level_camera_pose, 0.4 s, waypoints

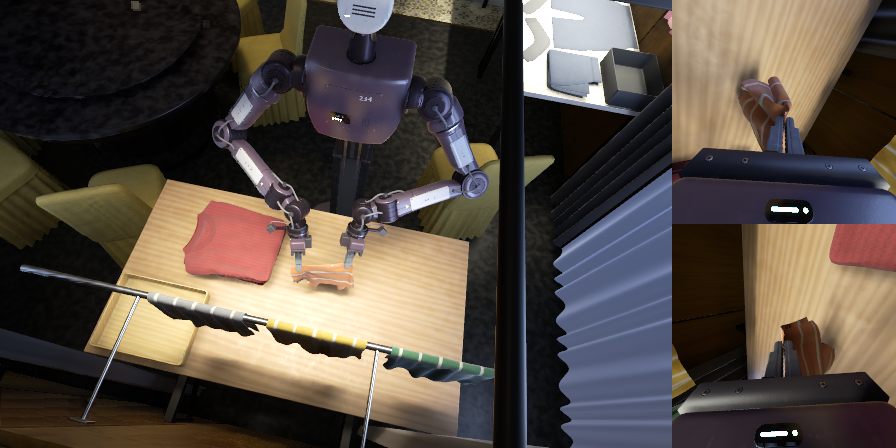R -74 1254 469, 2 78 -62, -6 62 78, 3. L 91 1255 481, -19 81 -55, 8 -55 -83, 3. Base. Camera 2265, 4 89 45, 100 -4 0
R482813367502578438494562578003 L523814370481581445508445417003 B500500500

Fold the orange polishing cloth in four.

R480804366488570429510572569005 L521804360471569434490429430006
